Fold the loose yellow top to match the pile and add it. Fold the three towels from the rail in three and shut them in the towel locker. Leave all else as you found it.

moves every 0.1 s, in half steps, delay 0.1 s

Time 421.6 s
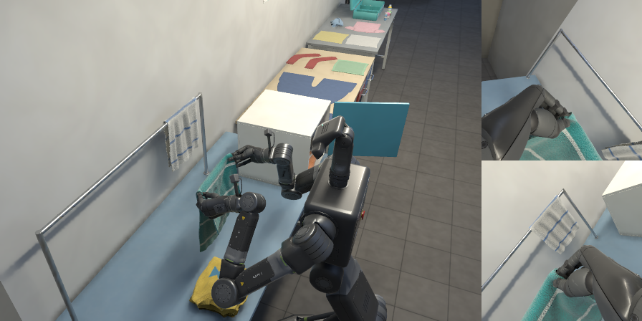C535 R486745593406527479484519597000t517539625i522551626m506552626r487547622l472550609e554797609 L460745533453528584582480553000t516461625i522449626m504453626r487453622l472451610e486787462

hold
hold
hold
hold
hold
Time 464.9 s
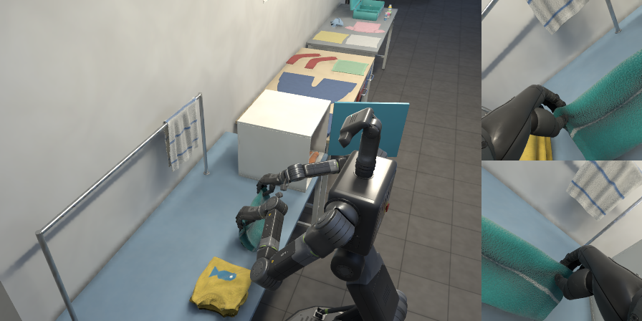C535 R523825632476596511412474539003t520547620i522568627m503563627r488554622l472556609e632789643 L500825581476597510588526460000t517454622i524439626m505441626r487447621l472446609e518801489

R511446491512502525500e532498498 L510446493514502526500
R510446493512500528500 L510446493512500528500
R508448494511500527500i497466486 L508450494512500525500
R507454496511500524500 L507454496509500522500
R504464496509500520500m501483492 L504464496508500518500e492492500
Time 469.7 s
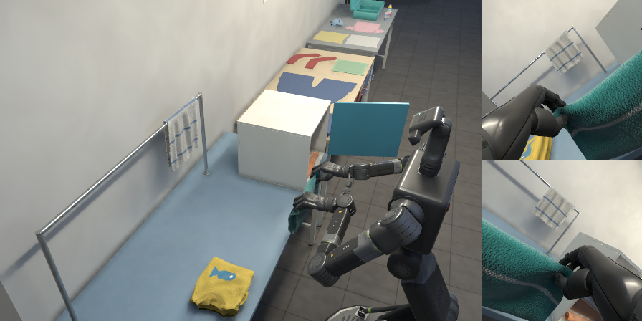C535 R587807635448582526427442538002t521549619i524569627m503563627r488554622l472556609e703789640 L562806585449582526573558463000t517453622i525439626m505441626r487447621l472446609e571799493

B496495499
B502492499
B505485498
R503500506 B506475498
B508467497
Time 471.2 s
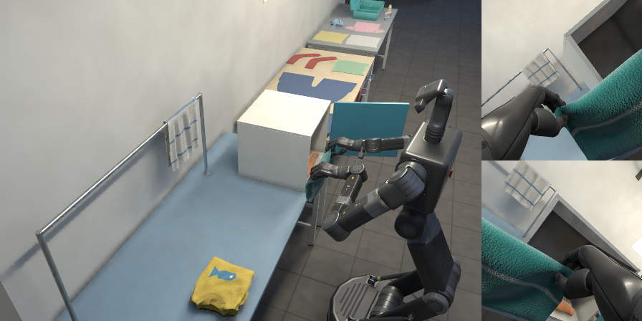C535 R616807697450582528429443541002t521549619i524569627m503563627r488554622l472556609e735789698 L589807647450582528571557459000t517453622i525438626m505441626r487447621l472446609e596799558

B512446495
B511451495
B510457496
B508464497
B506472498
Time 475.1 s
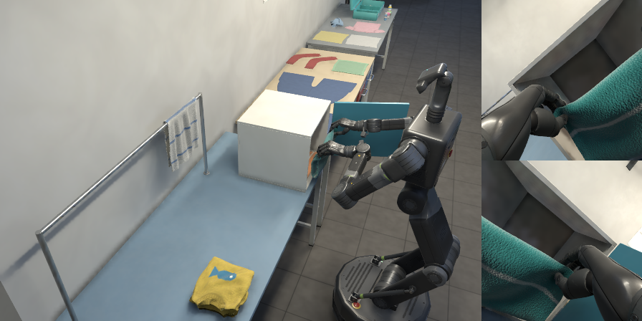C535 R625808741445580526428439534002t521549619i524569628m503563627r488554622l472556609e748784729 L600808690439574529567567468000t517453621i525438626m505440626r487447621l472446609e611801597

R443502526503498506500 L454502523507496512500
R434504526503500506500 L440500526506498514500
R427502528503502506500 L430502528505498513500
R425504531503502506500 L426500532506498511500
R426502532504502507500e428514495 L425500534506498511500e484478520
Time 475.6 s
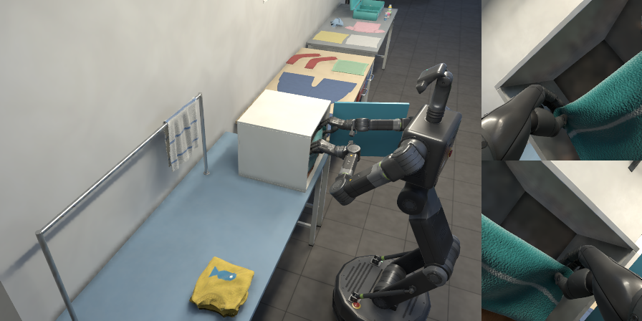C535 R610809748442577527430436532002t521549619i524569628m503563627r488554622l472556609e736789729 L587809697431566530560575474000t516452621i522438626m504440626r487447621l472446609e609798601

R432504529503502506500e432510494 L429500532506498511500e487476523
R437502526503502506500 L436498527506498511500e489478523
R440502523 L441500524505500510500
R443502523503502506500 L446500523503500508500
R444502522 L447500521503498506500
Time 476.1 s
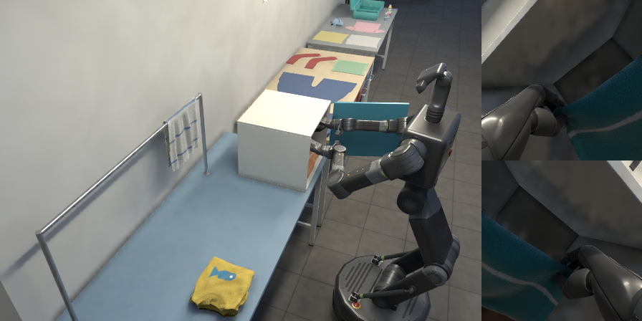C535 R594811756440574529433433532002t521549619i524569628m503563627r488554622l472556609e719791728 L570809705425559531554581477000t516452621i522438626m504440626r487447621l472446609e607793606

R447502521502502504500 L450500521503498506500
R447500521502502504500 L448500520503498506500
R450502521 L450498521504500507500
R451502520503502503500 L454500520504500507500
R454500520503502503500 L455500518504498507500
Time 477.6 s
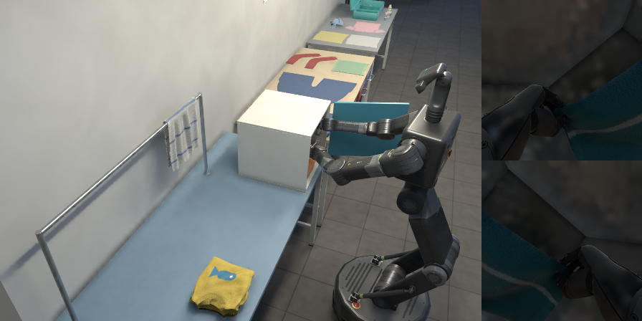C535 R570813766437571532437429532002t521549619i524569628m503563627r488554622l472556609e691790720 L548810716419550532547587482000t516452621i522438627m504440626r487447621l472446609e610785620

hold
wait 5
L501498496
R503504497 L501504496e499492507
R503512497 L501512496e499490510
R503522497 L503518497500500497500e502490513
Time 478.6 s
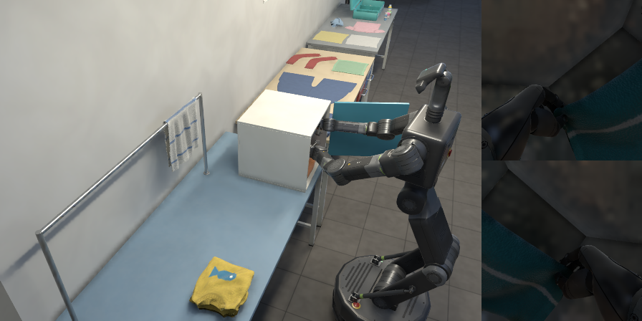C535 R571814766437571532437429532002t521549619i524570628m503563627r488554622l472556609e691790719 L548811716419550532547587482000t516452621i522438627m504440626r487447621l472446609e609785620

R503526497 L506526497e509498511
R504530496499500499500 L507530496498498496500
R508534494500502497500 L508534494498498496500
R512532493 L514536491498500496500
R517532491 L518534490498502496500
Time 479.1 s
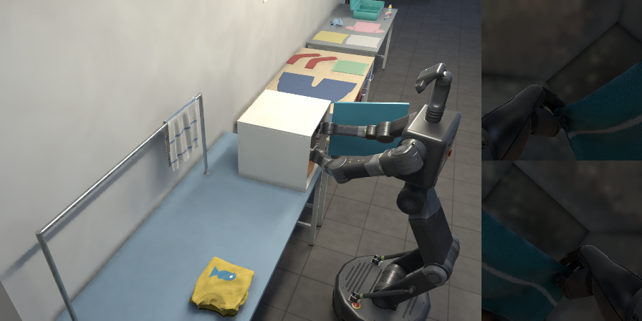C535 R571821766438572531436430532002t521549619i524569628m503563627r488554622l472556609e689793716 L549818715420552530549585481000t516452621i522438627m504440626r487447621l472446609e611785623

R522530488 L524534484498502496500
R526528484501498501500 L528532482498502496500
R529528484 L532534481498502496500
R532526486 L533530482498502496500
R531526485500498500500 L532532481498502493500
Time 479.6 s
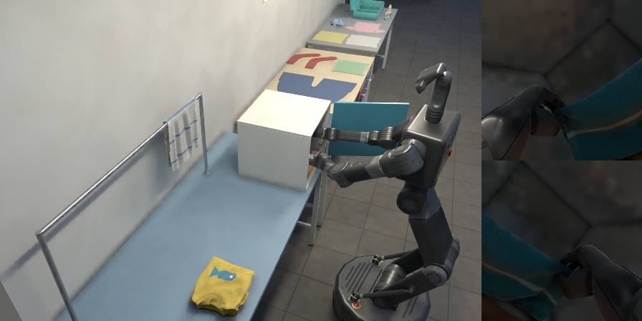C535 R577829764438572532436430532002t521549619i524569628m503563627r488554622l472556609e693799711 L554826713423556531552583479000t516452621i522438627m504440626r487447621l472446609e613789620

R531526485 L531530482
R531524485 L531532482498500493500
R531524485499500499500 L532530483497502494500
R531524485499498499500 L532528483497502494500
R531522485 L531526482497502494500
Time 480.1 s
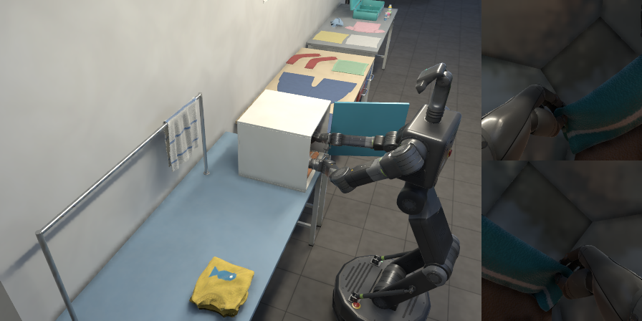C535 R584837760438572530435431532002t521549619i524569628m503563627r488554622l472556609e701804708 L563835709427561531556580477000t516452621i522438626m504440626r487447621l472446609e615795615

R531522482500498500500 L531526482498502493500
R531518482 L531524482498502493500
R529518484499498499500 L532520483498502493500
R531516485 L531518482497502492500e498508484
R529514486500498497500 L526516484497500492500e495506487
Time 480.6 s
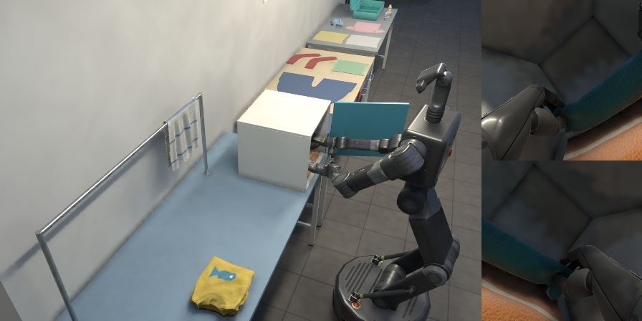C535 R592842757438573529434432531002t521549619i524569628m503562627r488554622l472556609e708808706 L571842705431565531560576474000t516452621i522438626m504441626r487447621l472446609e616798610

R526512486 L524514487496502493500e497506489
R521508489 L521510489497502494500
R517504491500498500500 L514504491
L508502494500500497500
hold
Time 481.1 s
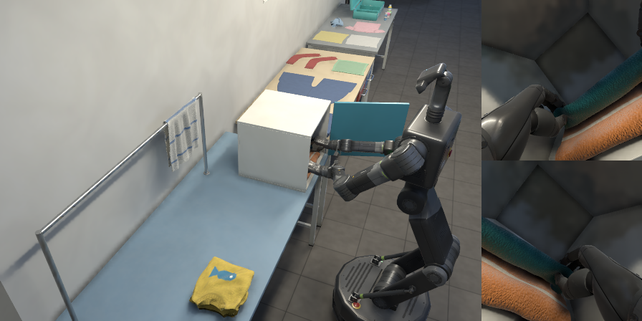C535 R597845755439574528433433531002t522549619i524569628m503562627r488554622l472556609e713809705 L575845703434569530563572472000t516452621i522438626m504441626r487447621l472446609e616799608

hold
hold
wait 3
R503496497
hold
hold
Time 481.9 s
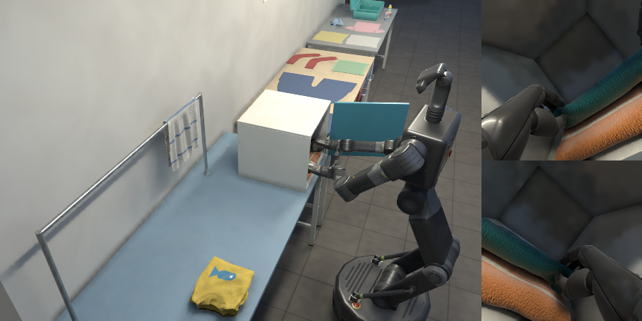C535 R597845755439574528432433530002t522549619i524569628m503562627r488554622l472556609e713809706 L576845703434569529563572472000t516452621i522438626m504441626r487447621l472446609e616799608

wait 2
Rt499526484i495466486 Lt503476486i498523491m500512495l500499500
R503496497t499523486i496467487m502486493 L501496496t501495498i498512496m500506498r500496500l500496500
Rt497517491i495472490m502488494 Lt499510503i498505499m500502499r500494500l500494500
R504496496t498513494i498474491m502490495 L504496496t498512503i497503499m500501499l500495500
R504496496t497507498i502478494m501492497r500502500l500502500 L505496494t499515502i498502498m500498498r500494500l500494500
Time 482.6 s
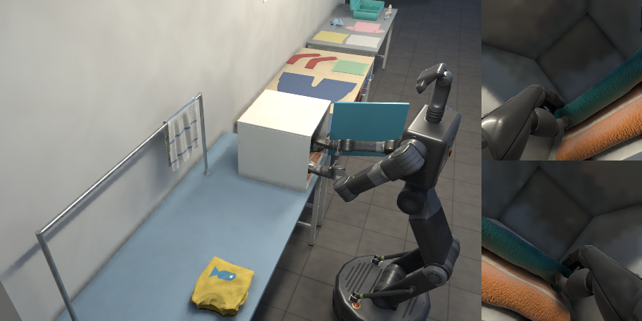C535 R597845754439574528432433530002t521549619i519570627m503561626r488554622l472556609e714809706 L576845702434569529563572472004t516459623i522439627m504441626r487443621l472441609e616799608

R504494496t494494502i501486496m501497498r500505500l500506500 L505496494t499509500i498502498m500499499r500498500l500498500
R504494496t492483505i500494498m501502499r500509499l500509500 L504496496t500510500i499496499m501494500r500495500l500495500
R504496496i500492498m501501499r500506500l500506500 L504494496t500502500i499496500r500497500l500497500
R507496496t494485502i500499498m500506499r500508500l500508500 L505494494t500502500i500493500m501491500r500494500l500494500
R506494497t496491501i500499499m500503500r500503500l500503500 L505494494i500494500m500493500
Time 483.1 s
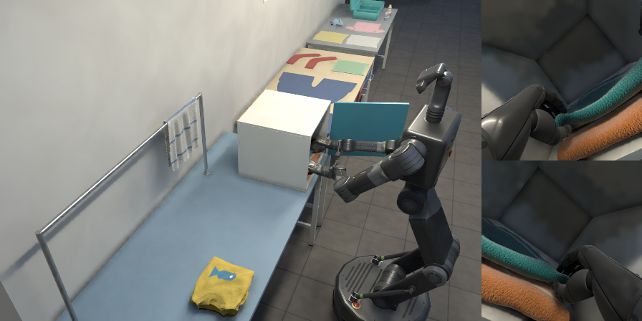C535 R598845754439574528432433530017t516531624i521563626m504562625r488562622l472564609e715809706 L577844702434569529563572472021t515473625i520437625m505436625r487437621l472435609e616800607

R506494497t497490500i500504499m500505500r500506500l500506500 L506496497t500502500i500493500m500492500r500495500l500495500
R504494496t500498500i500503501r500503500l500503500 L506496497t500503500i500494500m500494500
R507494496t502499499i500506500m500504500r500505500l500505500 L507496496t500504500i500495500m500495500r500496500l500496500
R508494494 L508494494
R510494493t501500500i500503500 L510494493
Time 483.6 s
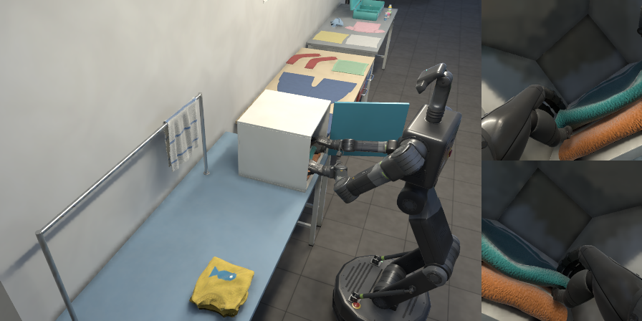C535 R600844753439574528432433530031t514523624i521569625m504569625r488570622l472571609e717809706 L578844701434569529563572472035t515476624i520427625m504426625r487430621l472428609e616800606

R512492490 L514492491i500501501m500503501
R518492490 L518492490i501503501m500504501
R522490488 L522492488
R526490486 L524490487
R528486485499500499500 L528486485499500499500
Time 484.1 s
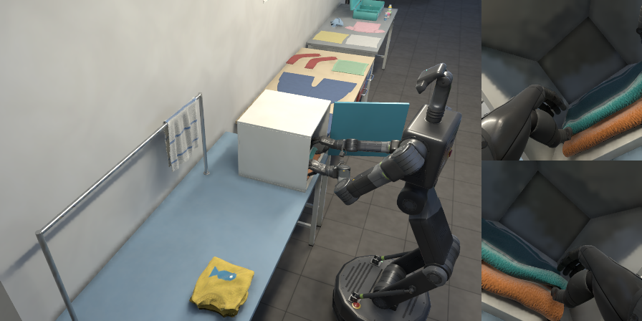C535 R604842752439574528432433530033t515523624i521571625m504570625r488571622l472573609e721809706 L582842699434569530563572472033t515477624i521429626m504429626r487429621l472427609e616801604

R531480485 L529480484
R533474485500500497500e546484524 L535474483498500496500
R538466480498500496500 L538468480e491500483
R542460479498500496500 L542462479498500496500
R545456476497500494500 L543456477497500494500
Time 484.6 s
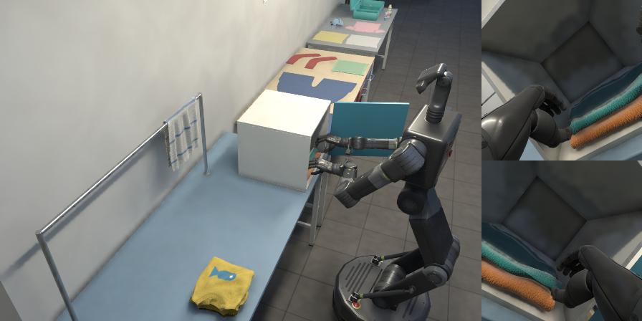C535 R613836748441576527431435532033t515523624i521571625m504570625r488571622l472573609e734805712 L591836695436571529565570471033t515477624i521429626m504429626r487429621l472427609e615802600

R547452473497500494500 L546452477495500490500
R552446474498500493500 L546444475495500487500
R554438474497500492500 L549438474494500486500
R554438474497500492500 L547436476494500486500e494496500
R552438474496500493500 L546438477494500489500e496494507
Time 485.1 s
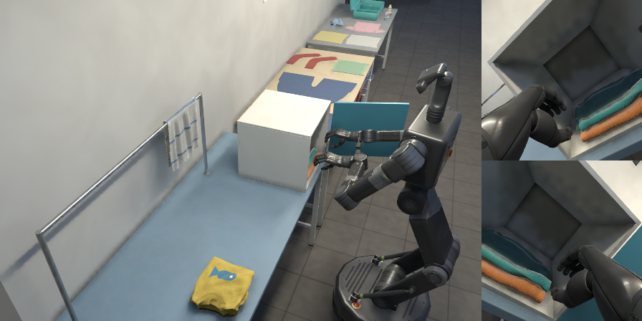C535 R624825743445579525428439533033t515523624i521571625m504570625r488571622l472573609e745798718 L602825690443578526571563468033t515477624i521429626m504429626r487429621l472427609e614803597

R542450479497500494500 L535448481497500492500
R531460485 L526460484498500493500
R517476491 L514478491498500496500
hold
hold
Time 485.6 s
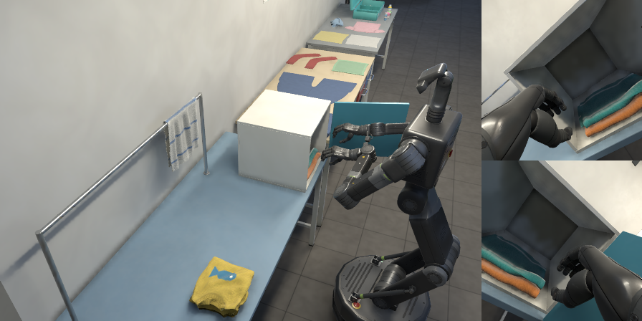C535 R633816739447582524426442534033t515523624i521571625m504570625r488571622l472573609e754788723 L609816687448582524575557466033t515477624i521429626m504429626r487429621l472427609e614802598

R499498499 L499498499
hold
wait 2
B499505500
B497513501
B494524502
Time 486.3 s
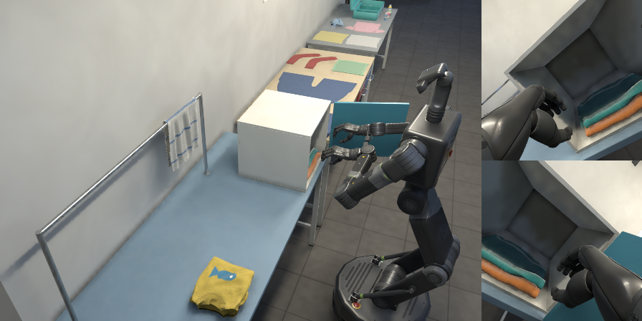C535 R632816739447581524426442534033t515523624i521571625m504570625r488571622l472573609e754788723 L609815687447582524574558466033t515477624i521429626m504429626r487429621l472427609e614802598

B491534503
B489543503
B488550504
B486556504
B484561505
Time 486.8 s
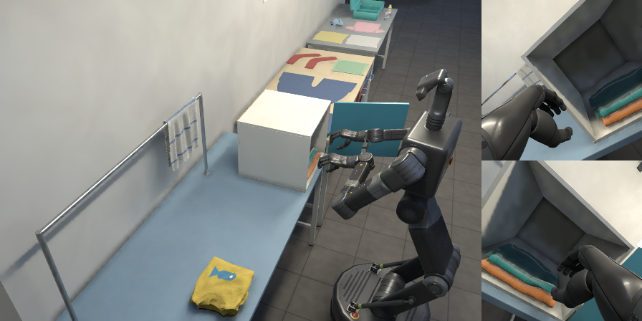C535 R624815720447581524426442533033t515523624i521571625m504570625r488571622l472573609e746789706 L601815668447582523575558467033t515477624i521429626m504429626r487429621l472427609e607802579

B483565505
B483568505
B483570505
B483569505
B483567505
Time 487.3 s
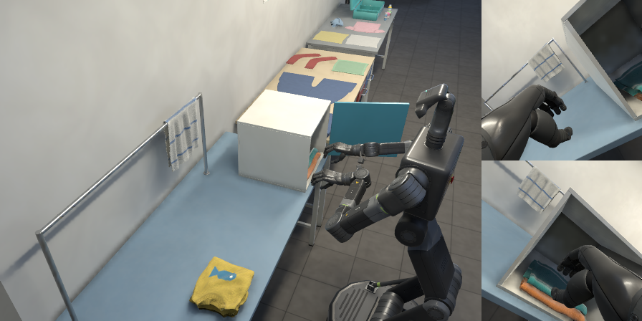C535 R608815682447581523425442532033t515523624i521571625m504570625r488571622l472573609e729788667 L586815629447582522575558469033t515477624i521429626m504429626r487429621l472427609e592802537

B484563505
B485558505
B487552504
B489544503
B491537503
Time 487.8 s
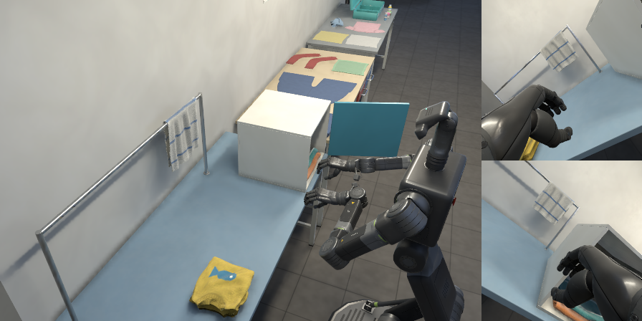C535 R596815653446581522424442530033t515523624i521571625m504570625r488571622l472573609e719788644 L575815600447582522576558470033t515477624i521429626m504429626r487429621l472427609e584802513

B493528503
B496517502
B498508500
B504503500
B514503500
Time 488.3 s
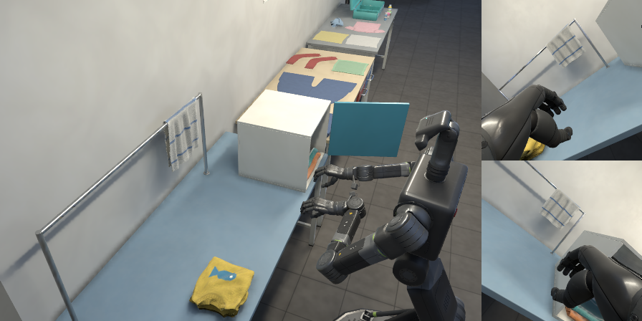C535 R591815640446581522424442530033t515523624i521571625m504570625r488571622l472573609e714788632 L570815587446582521576558470033t515477624i521429626m504429626r487429621l472427609e580802500

B525506500
B535509499
B544511499
B552513499
B558515500
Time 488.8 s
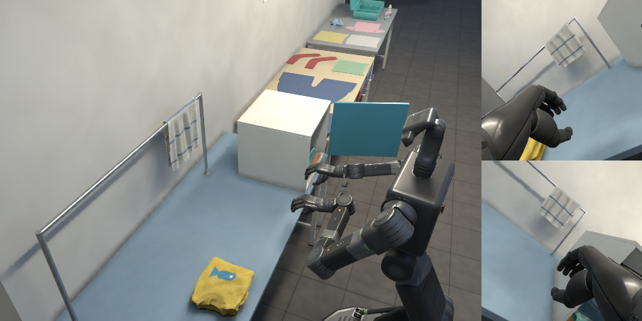C535 R578815645446581521424442530033t515523624i521571625m504570625r488571622l472573609e700788636 L557815592446582521576558470033t515477624i521429626m504429626r487429621l472427609e566802504

B562516500
B564516499
B565516499
B563516499
B559515499
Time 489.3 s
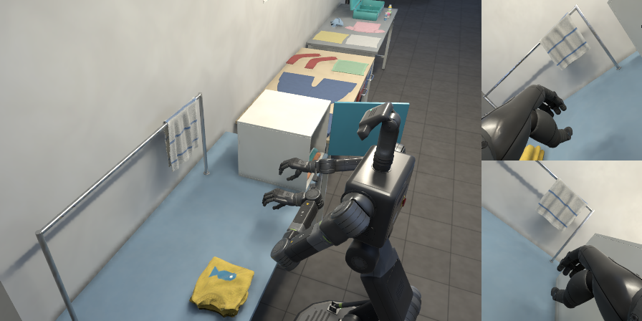C535 R547815656446581522424442530033t515523624i521571625m504570625r488571622l472573609e669788646 L526815603446582521576558470033t515477624i521429626m504429626r487429621l472427609e535802515

B554513499
B546511500
B537509500
L506496497500500500500 B527507500
R505496494500500500500 B518505500
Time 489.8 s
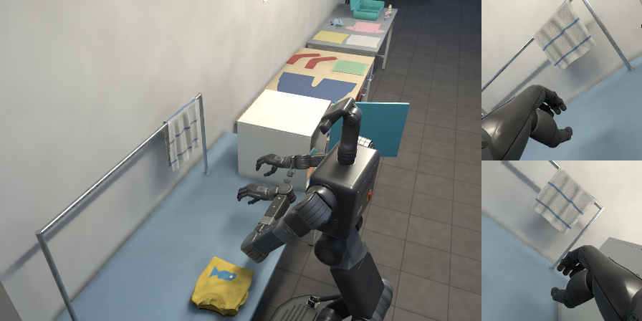C535 R520816665447582521424442531033t515523624i521571625m504570625r488571622l472573609e644788655 L499816612447582521576557470033t515477624i521429626m504429626r487429621l472427609e509802524

hold
hold
hold
L500498497
hold
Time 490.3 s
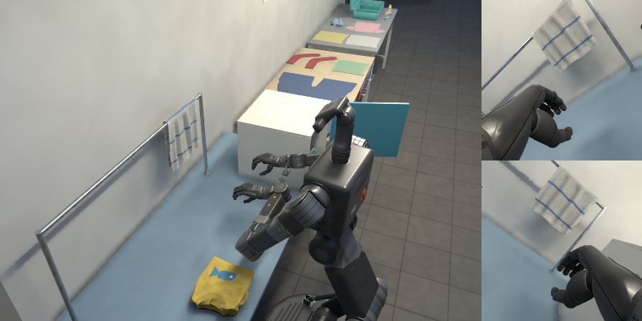C535 R517815666446582521424442531033t515523624i521571625m504570625r488571622l472573609e640788657 L496815613447582521576557470033t515477624i521429626m504429626r487429621l472427609e505802525

hold
hold
hold
hold
L500498497
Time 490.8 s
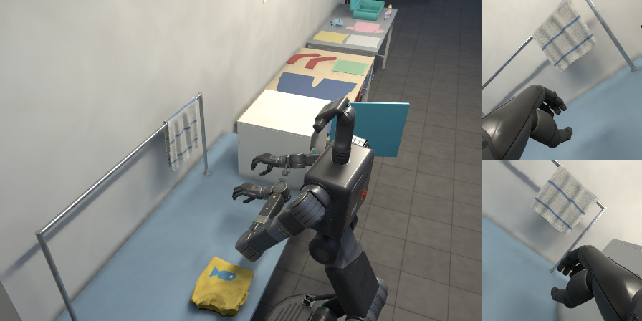C535 R516816666447582521424442531033t515523624i521571625m504570625r488571622l472573609e639788657 L495816613447582521576557470033t515477624i521429626m504429626r487429621l472427609e505802525

R497496494496502502500 L497496492506500500500
R494492489492502506500t500501500i500499500 L491494483511498497500t500499500i500501500m500501500r500501500l500501500
R491488483485504510500 L485490475518496495500
R488484481479504513500i499500500r500499500l501499500 L481486471525496494500i500502500
R485480481474506516500i500499500 L478480468531496493500i500501500
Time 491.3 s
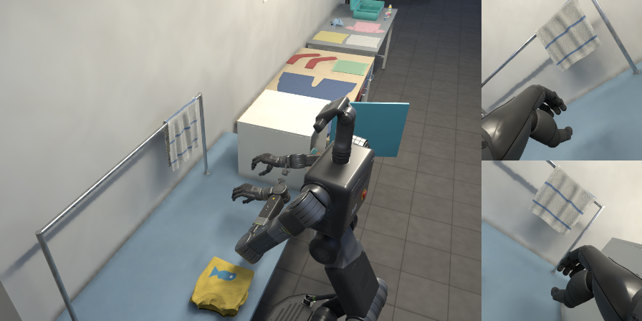C535 R516815665444581518427442535032t515523624i521570625m504570625r488571622l472573609e639790655 L494815611448581526577558474032t515477624i521430626m504430626r487429621l472427609e504803522

R482478481471506519500t500501500i500500501l500499500 L472476466534496493500t500499500m500501500
R480474484471508519500i500499500m500499500 L469474468534494493500e486496451
R476470488471506519500m500501500r500499500 L467474471535494492500r500501500l500501500
R474468492471506519500m500499500 L464470477535494492500
R473468494471506519500m500501500l500499500 L464468480535494492500t500499500i500501500m499501500
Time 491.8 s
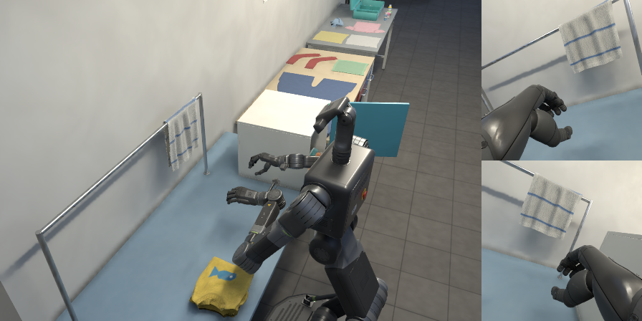C535 R510808660432573501439442553030t515525624i521569625m504570625r488569622l472571609e636797649 L487808604451574547582557495030t515476624i521431626m505431626r487430621l472428609e501802508

R473464497471508519500t500501500m500498500 L463464484534494493500
R472462498471508519500i500499500 L463464487534494493500t500499500r500501500l500501500
R473462502471508519500t500505499i500498500m500499500 L462462491534496493500
R472462504471506519500t500501500i500499500m500499500r500499500 L462460494535496492500t500499500e491492480
R471458508471506519500e466516490 L462460497535494492500e490492488
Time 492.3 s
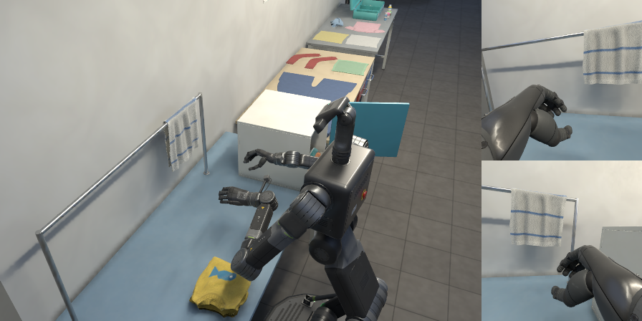C535 R504801659422562490450448569027t515526624i521568625m504568625r488569622l472571609e631802646 L479800602453562562585551512028t515475624i521432626m504432626r487431621l472429609e500802502

R469458509471508519500m500501500r500499500l500499500e463516490 L463458501535494492500t500499500i500501500m500501500r500501500l500501500
R471458511471508519500m500499500 L465458505534494490500
R469454512471508519500t500501500i500499500m500498500r500499500l500498500 L462454508535494492500i500502500r500501500l501502500
R467448518471506519500t501505499i500498500m500499500 L461450513534494493500t500499500m500501500
R463442522471506519500t500502500m500499500r500498500 L458442518534496493500t500498500m500502500r500502500l500502500
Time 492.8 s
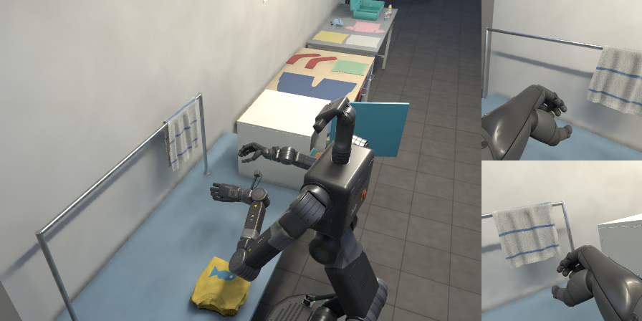C535 R497790662412545482462459583026t515526624i521567625m504567625r488568621l472570609e622806643 L470790604454546576587539530026t515474625i521433626m504433626r487432621l472430609e499801501

R456434530471506519500t500505499i500498500m500499500 L453434524532496492500t500495499i500503499m500502499e485490533
R450430536472508518500t501511497i500495498m500497499r500498500l500498500 L446430529532494492500t500498500i500502500m500502500r500502500l500501500e483484542
R446426540472508518500t500501500i500499500m500499500 L443428532534494493500t500496499i500503499m500502499e483482547
R446426543474508519500t500505499i500497500m500498500r500498500 L443428534534494493500t500499500i500501500m500502500r500501500l500502500
R446432546472506521500t499494502i500502501m500499501r500499500 L443432534534496493500t500495499i500503500
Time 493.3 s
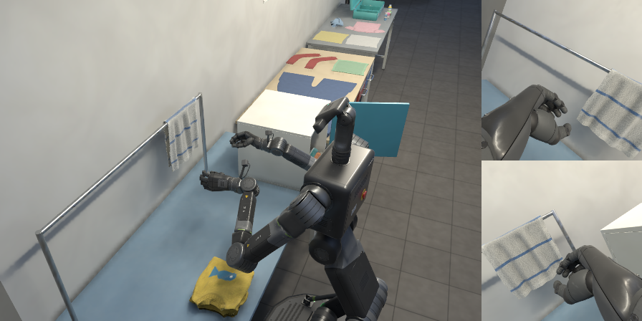C535 R485774669406526478472476593013t516536623i521563624m504565625r488565621l472567609e605806643 L458774610452526584588524542019t515470624i521436625m504435625r487435621l472432609e496798509

R449440543472506518500t500501500i500499500m500499500r500499500l501499500 L446440534531496493500t500501500i500500501r500501500
R452450543476506516500t500495501i500501500m500499500 L449450534527496495500t500496499i500502499m500501499e492480550
R457458540483506512500t500497501 L454458534521496495500t500502501i500499500m501500500e490478548
R459466541488504507500 L457464537517496497500e489476547
R462468544492502506500 L460468539511498497500
